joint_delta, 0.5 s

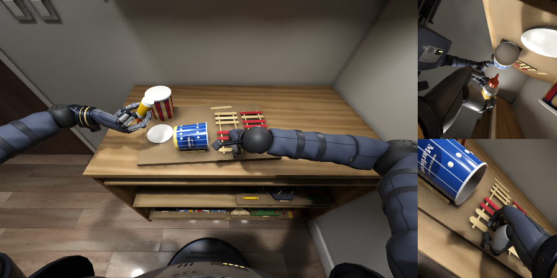R joints 71 40 -88 122 34 -78 76, 490 -86 22, 3 0 -100, 99 17 3, 3, tips 17 33 107, 18 60 109, 6 43 74, -10 40 66, -22 39 59. L joints 64 74 -75 97 -10 61 -31, 522 226 193, 64 -75 15, 67 64 38, 29, tips 16 -23 125, 24 -67 125, 6 -69 126, -10 -43 55, -22 -42 50. Torso joints 634. Base. Head 1 50. Camera 127 2 521, 64 1 -77, 2 -100 0

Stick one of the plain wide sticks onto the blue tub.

R515502514512518483495497t501503497i501496498m500500495r500500495l502500496 L500500500500500500500485t500490498i499504499m500505499r500500500l500500500 E499500
